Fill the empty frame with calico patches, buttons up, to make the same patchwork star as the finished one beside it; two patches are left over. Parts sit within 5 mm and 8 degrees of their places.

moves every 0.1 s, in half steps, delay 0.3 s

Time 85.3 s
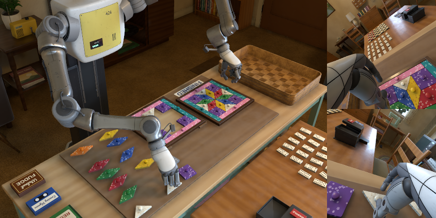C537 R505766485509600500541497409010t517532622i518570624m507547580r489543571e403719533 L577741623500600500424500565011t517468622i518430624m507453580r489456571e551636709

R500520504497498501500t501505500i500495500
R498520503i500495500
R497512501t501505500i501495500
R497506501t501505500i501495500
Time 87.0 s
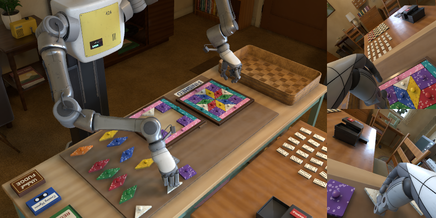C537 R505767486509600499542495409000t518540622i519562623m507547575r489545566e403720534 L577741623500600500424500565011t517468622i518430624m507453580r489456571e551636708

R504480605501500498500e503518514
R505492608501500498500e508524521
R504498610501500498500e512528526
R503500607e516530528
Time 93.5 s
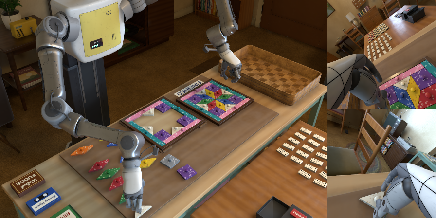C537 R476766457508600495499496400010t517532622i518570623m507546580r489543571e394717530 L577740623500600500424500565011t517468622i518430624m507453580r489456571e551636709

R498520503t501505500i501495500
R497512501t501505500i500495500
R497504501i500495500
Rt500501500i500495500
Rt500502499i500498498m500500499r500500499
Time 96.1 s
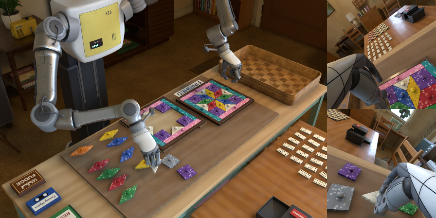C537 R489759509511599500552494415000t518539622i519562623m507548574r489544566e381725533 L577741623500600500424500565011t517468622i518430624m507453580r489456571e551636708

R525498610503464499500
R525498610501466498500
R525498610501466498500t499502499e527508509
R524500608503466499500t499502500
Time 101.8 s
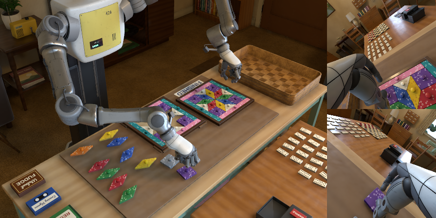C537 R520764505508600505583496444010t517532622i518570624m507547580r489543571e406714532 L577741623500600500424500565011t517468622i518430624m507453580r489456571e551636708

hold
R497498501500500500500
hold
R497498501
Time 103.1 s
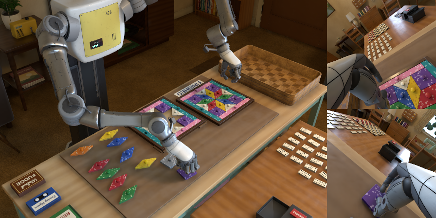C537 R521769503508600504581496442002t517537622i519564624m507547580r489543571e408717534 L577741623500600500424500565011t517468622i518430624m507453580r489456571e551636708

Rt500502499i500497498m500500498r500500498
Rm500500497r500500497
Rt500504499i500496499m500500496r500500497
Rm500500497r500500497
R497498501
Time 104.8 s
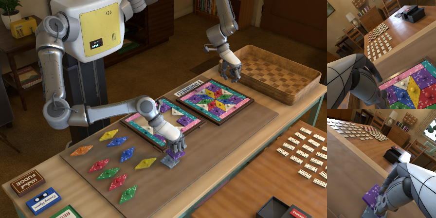C537 R508759524510599504583494444000t518539622i519562624m507547574r489544566e393720531 L577740623500600500424500565011t517468622i518430624m507453580r489456571e551636709

R440500592502496501500
R441500590503494499500e468522514
R441502590
R439500589503496499500
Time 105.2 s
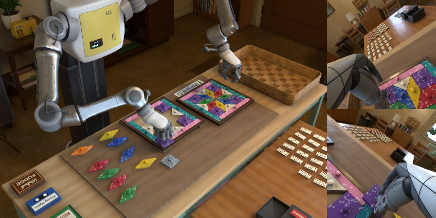C537 R496759542511599505585493447000t518539622i519562624m507547574r489544566e383725533 L577741623500600500424500565011t517468622i518430624m507453580r489456571e551636708

R440500592502494501500
R441500590502494501500
R443502587503494499500e483528525
R447502580e486526524
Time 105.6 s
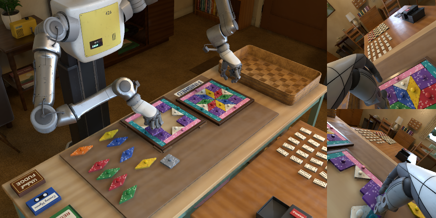C537 R483759563512599507586493450000t518539622i519562624m507547574r489544566e375733539 L577741623500600500424500565011t517468622i518430624m507453580r489456571e551636708

R458512561502496501500
R473522542502496501500
R485518521
hold
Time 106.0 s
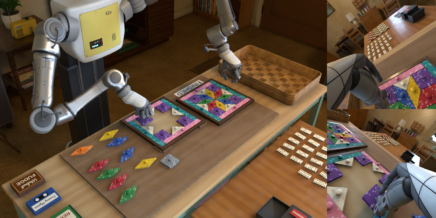C537 R474759578513599508588493452000t518539622i519562624m507547574r489544566e372737543 L577741623500600500424500565011t517468622i518430624m507453580r489456571e551636708

hold
hold
R499508502499500497500t499504499i501496498
R499518502498500496500t499504499
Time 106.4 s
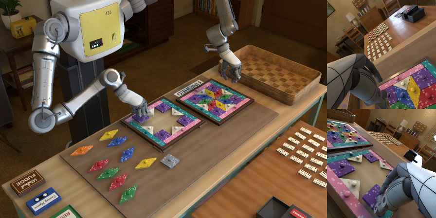C537 R471762584512599509588493454000t518539622i519562624m507547574r489544566e370740546 L577741623500600500424500565011t517468622i518430624m507453580r489456571e551636708

R499524502t499504499
R497522501t499503499
R495516501t499503499
R490508501501500498500t499504499
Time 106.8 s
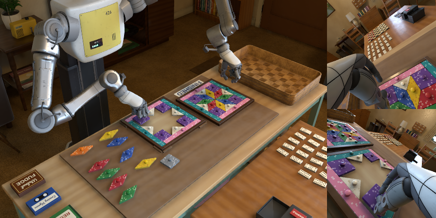C537 R471765584513599508588492454000t518539623i519562624m507547574r489544566e369741547 L577741623500600500424500565011t517468622i518430624m507453580r489456571e551636708

Rt499504499
Rt499503499
R497502501t499503499
Rt499503499
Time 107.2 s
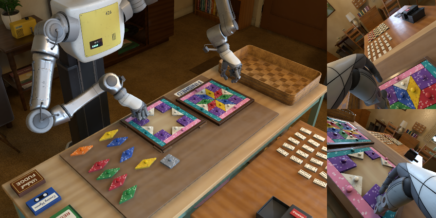C537 R470768584514599508588491454000t518540623i519562624m507547574r489544566e366742549 L577741623500600500424500565011t517468622i518430624m507453580r489456571e551636708

Rt499502499i500497498
R497500501t500501500i500499500
Rt500499500i500501500
R497498501
R497494501t500498500i500502500
R495484497
R493472489498502499500t500497500i500503500m500500502r500500502
R483472471499508502500t499494500i499506500m500500504r500499503
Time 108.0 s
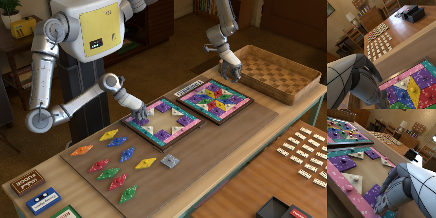C537 R470767584514599508588491454000t518539623i519563624m507547574r489544566e366742549 L577741623500600500424500565011t517468622i518430624m507453580r489456571e551636708

R472480450498514503500t499494500m500500505r500499504e477474477
R460488427497520505500r500499503e455466473
R450494409497524505500m499500502r500500502e440460476
R445498401499526506500e433458479
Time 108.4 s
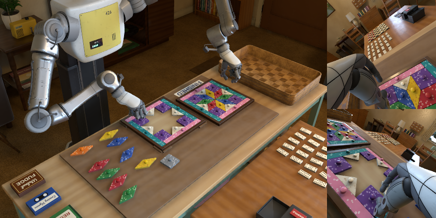C537 R467763578513599507586492449008t517533623i518568624m507547578r489544569e364739546 L577741623500600500424500565011t517468622i518430624m507453580r489456571e551636708

R446500400497526505500r500500501e435456480
R446498400497526505500m500500501
R446498400497526505500
R446498400499526506500
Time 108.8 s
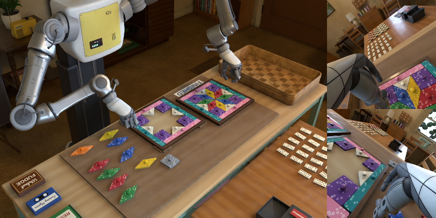C537 R458762561511599504578494437010t517532623i518570624m506547579r489543571e354733542 L577740623500600500424500565011t517468622i518430624m507453580r489456571e551636708

R446500400498526508500
R448498401498526508500e460450485
R448498401499526506500e464450486
R450498405499526506500e469458489
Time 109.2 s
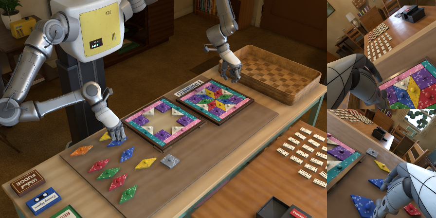C537 R445762538506600501563497423010t517532623i518570624m507547580r489543571e338722539 L577740623500600500424500565011t517468622i518430624m507453580r489456571e551636708

R452502413499524506500e478470494
R463512433499522506500e489486498
R475524457500518504500
R489520479
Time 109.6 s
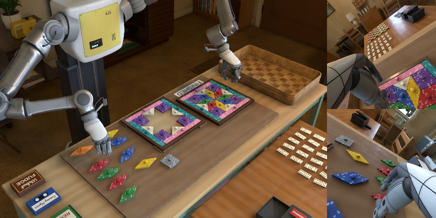C537 R436762521503600501550499414010t517532623i518570624m507547580r489543571e333714538 L577740623500600500424500565011t517468622i518430624m507453580r489456571e551636708

hold
R499500502
hold
hold
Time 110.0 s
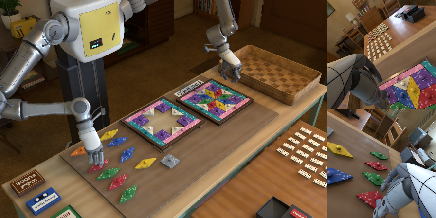C537 R431766512500600501542501409010t517532623i518570624m507547580r489543571e331712538 L577740623500600500424500565011t517468622i518430624m507453580r489456571e551636708

hold
R499514502t501504500i501496500
R499528502497502501500t501506500i501494500
R499528502
R499516502t501506500i500494500
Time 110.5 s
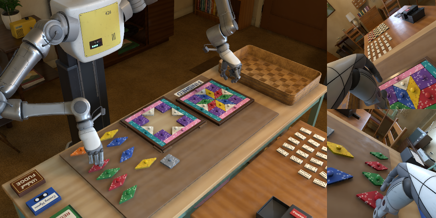C537 R431766513500600500542500409010t517532623i518570624m507547580r489543571e331713538 L577740623500600500424500565011t517468622i518430624m507453580r489456571e551636708

Rt501506500i500494500
R499504502t500501500i499499500
Rt500504498i500497498m500500499r500500499
R497502501m500500497r500500497
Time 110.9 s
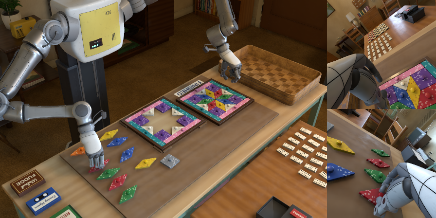C537 R431771512500600499541499409002t517537623i519563624m507547580r489543571e331716539 L577740623500600500424500565011t517468622i518430624m507453580r489456571e551636708

R497492501m500500496
R500478504r500500497
R512464514500496500500m500500497r500501498
R526456530500494500500
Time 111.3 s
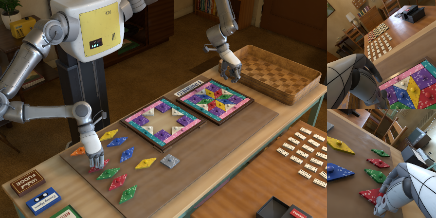C537 R431771512500600499541499409001t517537622i519563623m507547579r489543570e331716539 L577741623500600500424500565011t517468622i518430624m507453580r489456571e551636708

R549452550500490500500e549508481
R565456567500488500500t500503499m500501499r500501499e569520478
R574470575500486500500e581534486
R575488578501486498500e585542495
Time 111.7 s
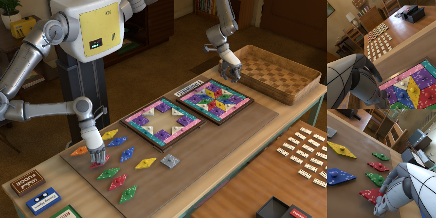C537 R434765515500600499543499410001t518538622i519563624m507547575r489544567e333715538 L577740623500600500424500565011t517468622i518430624m507453580r489456571e551636708

R575496578501486498500e588542501
R573500577500486500500e591542504
R573498577498486499500e594538507
R573500577501486498500e592534511
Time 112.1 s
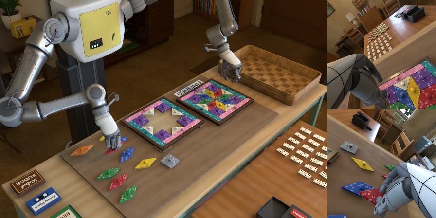C537 R450759531501600499552499415001t518538622i519563624m507548574r489545566e352723535 L577741623500600500424500565011t517468622i518430624m507453580r489456571e551636708

R573498577501486498500e594528515
R573498577501486498500e594524519
R573498577499486497500e593520521
R572498574499486497500e591516524
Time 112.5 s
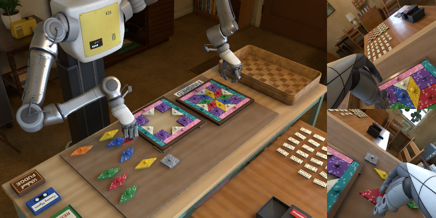C537 R464759544501600499559498419001t518538622i519563624m507548574r489545566e367729536 L577741623500600500424500565011t517468622i518430624m507453580r489456571e551636708

R569500572501486498500e585514525
R563502566501486498500e575510527
R546516551501488498500e549510523
R529530534501492498500e525510517
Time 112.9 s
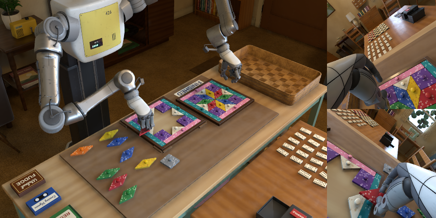C537 R480759560502600498566498425001t518538622i519563624m507548574r489545566e386733540 L577741623500600500424500565011t517468622i518430624m507453580r489456571e551636708

R512526514501496498500
hold
hold
R497498501
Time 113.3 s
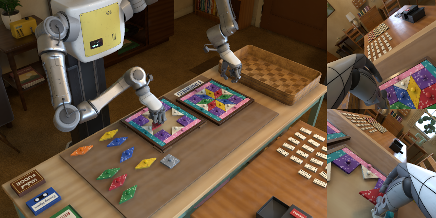C537 R491763571502600499573498431001t518538622i519563624m507548574r489545566e397736545 L577741623500600500424500565011t517468622i518430624m507453580r489456571e551636708

R497500501
R497506501498500499500
R497514501
R498520503498500499500t499503499
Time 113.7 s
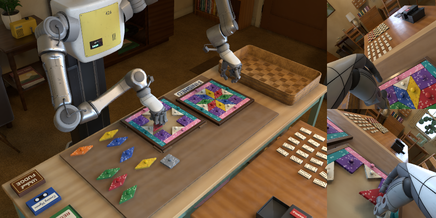C537 R491764571502600499573498431001t518538622i519563624m507548574r489545566e397736545 L577741623500600500424500565011t517468622i518430624m507453580r489456571e551636708

R497522501t499503499
R497516498t499503499
R496508495t499503499
R495504497t499503499
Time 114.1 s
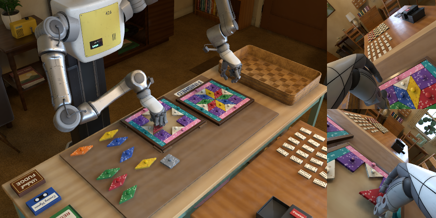C537 R491767571503600498573497432002t518538622i519563624m507548574r489545566e396738546 L577741623500600500424500565011t517468622i518430624m507453580r489456571e551636708

Rt499503499
Rt499503499
Rt499503499
Rt499503499i500498499
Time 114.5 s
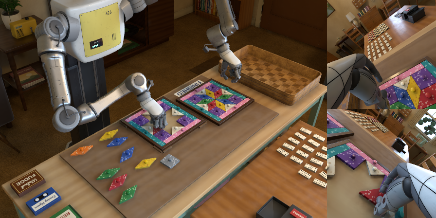C537 R491769571503600498573496431001t518538622i519563624m507548574r489545566e395738546 L577741623500600500424500565011t517468622i518430624m507453580r489456571e551636708

R498498499t500501500i500499500
Rt500499500i500501500
R497496501
Rt500499500i500501500
Rt500499500i500501500
R498496499t499497500i499503500
R497484498t499495500i499505500m500500502r500499502
R491472492500502500500t499496500m500499503r500499503
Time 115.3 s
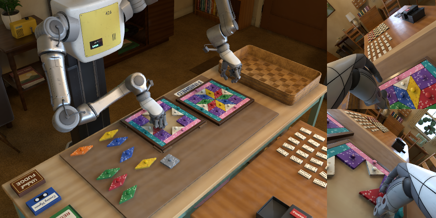C537 R491769571503600498573497431004t517536622i519565624m507548574r489545566e395738546 L577741623500600500424500565011t517468622i518430624m507453580r489456571e551636708

R479464476500506500500m500499504r500499504
R466468456500510500500m500499504e474482477
R451480438502516501500m500500502r500500502e454482472
R440492424502520501500m500501502e438484472
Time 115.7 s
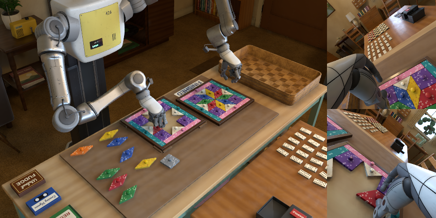C537 R490766570503600498572497431010t517532622i518569624m507547576r489544568e395737546 L577741623500600500424500565011t517468622i518430624m507453580r489456571e551636708

R436498417502520501500e430486477
R436498417501520503500e429482478
R436498417501520503500e430480481
R436498417501522503500e433478483
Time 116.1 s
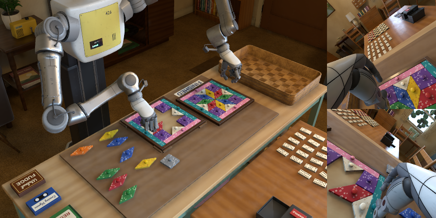C537 R480762557502600499564498423011t516531622i518570624m507547579r489544571e386734541 L577741623500600500424500565011t517468622i518430624m507453580r489456571e551636708

R438498421500522500500e437478485
R443502428500520500500
R456514445499516502500
R470524461501514503500
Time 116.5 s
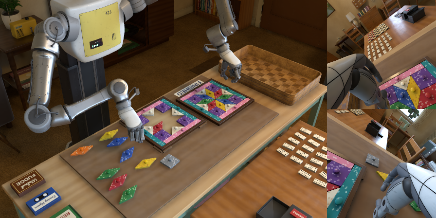C537 R467762540501600500552499414011t516531622i518570624m507547580r489544571e371730537 L577741623500600500424500565011t517468622i518430624m507453580r489456571e551636708

R484520481
hold
hold
hold
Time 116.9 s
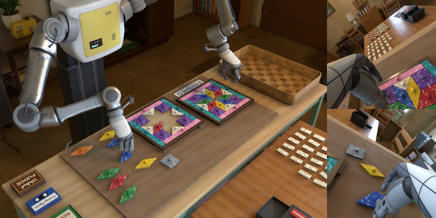C537 R459766529500600501542501409011t516531622i518570624m507547580r489544571e361728537 L577740623500600500424500565011t517468622i518430624m507453580r489456571e551636708

R502516501498500499500t501504500i501496500
R502530501t501505500i501495500
R499530502498502499500t501505500i501495500
R497516501t501505500i500495500
Rt501505500i500495500
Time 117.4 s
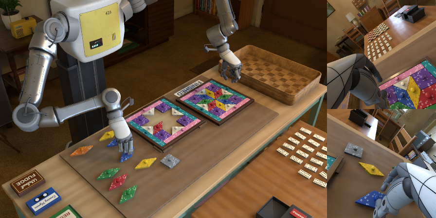C537 R459767529500600500542500409010t517532622i518569624m507547580r489544571e361729537 L577740623500600500424500565011t517468622i518430624m507453580r489456571e551636708

Rt500501500i500495500
Rt500503499i500499499
R499502502t500504498i500498498m500500498r500500498
R499492502m500500496r500500497
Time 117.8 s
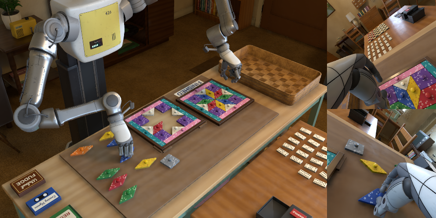C537 R459771529500600499541499409002t517537623i519563624m507547580r489544571e360731538 L577740623500600500424500565011t517468622i518430624m507453580r489456571e551636708

R498478503500498500500r500500497
R501464510500492500500t500503499m500500497r500500497
R506456520500484500500e507478481
R513452533500474500500e509474477
R515456544500466500500m500500498e510474480
